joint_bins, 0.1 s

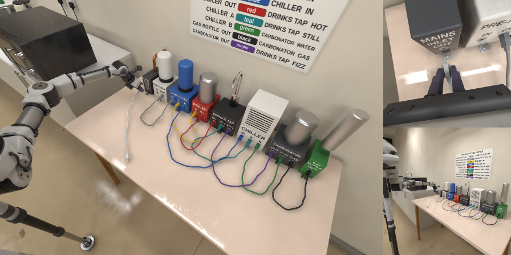R joints -51 88 98 60 -89 -56 -10, 950 235 67, 45 -1 -89, -1 -100 1, 18. Torso joints 670. Base. Camera 336 -554 829, 55 35 -76, 57 -82 3

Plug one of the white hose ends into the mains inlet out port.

129 128 127 126 128 128 129 0 128 128 128 128
